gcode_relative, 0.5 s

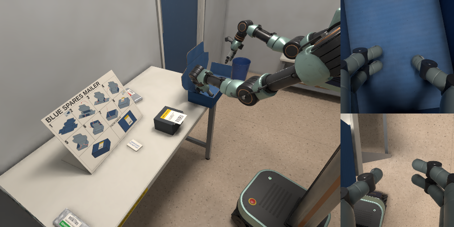R 687 -271 116, 29 13 -95, 26 -96 -5, 40, tips 0 -29 146, 12 28 147, -12 28 146. L 624 43 23, 11 -49 -86, -99 -4 -11, 40, tips 0 29 145, 12 -28 147, -12 -28 147. Base. Camera 2 881 750, 58 -50 -64, -69 -72 -6

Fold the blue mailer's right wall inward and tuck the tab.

T1 G91 G1 X13.8 Y48.3 Z-20.8 A1.7 B-0.1 C0.6 S40.2
T2 G91 G1 X0.3 Y0.1 Z-0.2 A0.0 B0.0 C0.0 S41.3
